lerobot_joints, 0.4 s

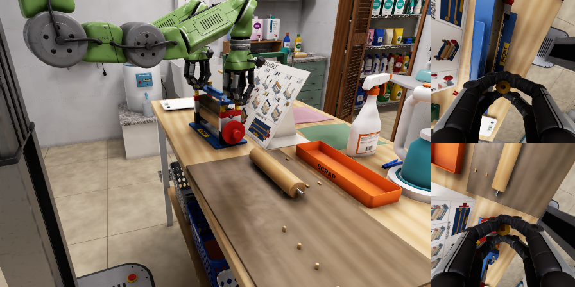R joints -13 -1 72 39 56 -142 -132, 537 -92 203, 0 1 -100, -94 -35 0, 0, tips 19 -2 146, 18 4 146, -18 2 145, -18 -4 146. L joints -4 -14 74 56 115 154 134, 494 166 200, 0 0 -100, -97 -25 0, 0, tips 19 6 146, 18 -2 145, -18 -7 147, -18 5 146. Torso joints 846. Base. Camera 140 -877 443, 34 85 -40, 92 -38 -1
{"right_j1.pos": -12.9, "right_j2.pos": -1.1, "right_j3.pos": 72.0, "right_j4.pos": 39.3, "right_j5.pos": 55.9, "right_j6.pos": -142.1, "right_j7.pos": -131.7, "right_grip.pos": 0, "right_thumb_x.pos": 19.0, "right_thumb_y.pos": -2.3, "right_thumb_z.pos": 145.9, "right_index_x.pos": 18.4, "right_index_y.pos": 3.9, "right_index_z.pos": 146.2, "right_middle_x.pos": -18.4, "right_middle_y.pos": 1.9, "right_middle_z.pos": 145.2, "right_ring_x.pos": -18.4, "right_ring_y.pos": -4.2, "right_ring_z.pos": 145.7, "left_j1.pos": -4.4, "left_j2.pos": -14.4, "left_j3.pos": 74.0, "left_j4.pos": 55.6, "left_j5.pos": 114.7, "left_j6.pos": 153.9, "left_j7.pos": 133.6, "left_grip.pos": 0, "left_thumb_x.pos": 18.5, "left_thumb_y.pos": 5.9, "left_thumb_z.pos": 145.6, "left_index_x.pos": 18.4, "left_index_y.pos": -1.8, "left_index_z.pos": 144.9, "left_middle_x.pos": -18.4, "left_middle_y.pos": -6.5, "left_middle_z.pos": 146.9, "left_ring_x.pos": -18.4, "left_ring_y.pos": 4.9, "left_ring_z.pos": 146.1, "t1.pos": 846.4, "forward.pos": 0.0, "left.pos": 0.0, "turn_left.pos": 0.0}

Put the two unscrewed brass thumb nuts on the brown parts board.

{"right_j1.pos": -2.5, "right_j2.pos": -4.0, "right_j3.pos": 72.6, "right_j4.pos": 38.9, "right_j5.pos": 51.8, "right_j6.pos": -136.9, "right_j7.pos": -119.7, "right_grip.pos": 0, "right_thumb_x.pos": 18.0, "right_thumb_y.pos": 6.7, "right_thumb_z.pos": 141.9, "right_index_x.pos": 18.4, "right_index_y.pos": -10.2, "right_index_z.pos": 138.9, "right_middle_x.pos": -18.4, "right_middle_y.pos": -10.2, "right_middle_z.pos": 139.1, "right_ring_x.pos": -18.4, "right_ring_y.pos": 8.9, "right_ring_z.pos": 138.8, "left_j1.pos": -15.3, "left_j2.pos": -17.0, "left_j3.pos": 71.2, "left_j4.pos": 59.0, "left_j5.pos": 119.4, "left_j6.pos": 148.6, "left_j7.pos": 123.9, "left_grip.pos": 0, "left_thumb_x.pos": 18.1, "left_thumb_y.pos": 0.4, "left_thumb_z.pos": 142.9, "left_index_x.pos": 18.4, "left_index_y.pos": 5.2, "left_index_z.pos": 141.5, "left_middle_x.pos": -18.4, "left_middle_y.pos": 5.4, "left_middle_z.pos": 141.6, "left_ring_x.pos": -18.4, "left_ring_y.pos": -6.1, "left_ring_z.pos": 141.1, "t1.pos": 846.5, "forward.pos": 0.2, "left.pos": 0.0, "turn_left.pos": 0.0}
